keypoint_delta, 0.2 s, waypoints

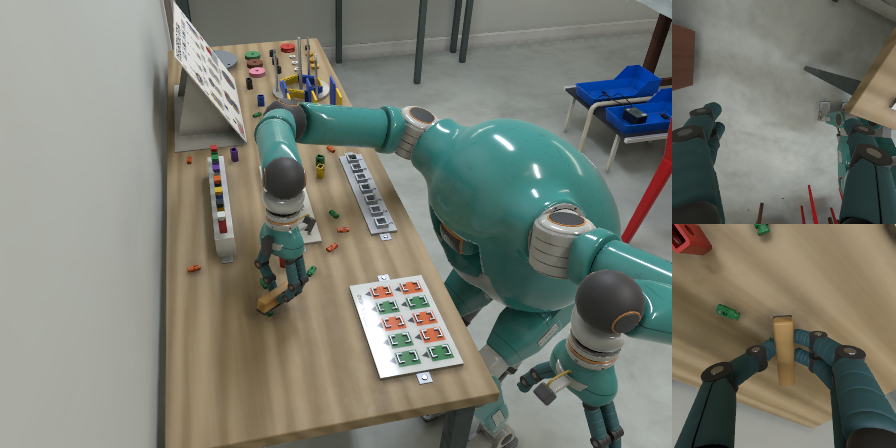R -109 791 817, -9 99 -11, 79 1 -61, 14, tips 0 -15 145, 12 16 147, -12 16 146. L 310 725 486, 1 100 0, -49 0 87, 126, tips 0 75 145, 12 -74 147, -12 -74 147. Base. Camera 1640, 0 61 79, 100 0 0

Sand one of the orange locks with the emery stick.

R422480533523500476509500512t500524488i500478491m500480491 L501500500498500499497501499 B499500500
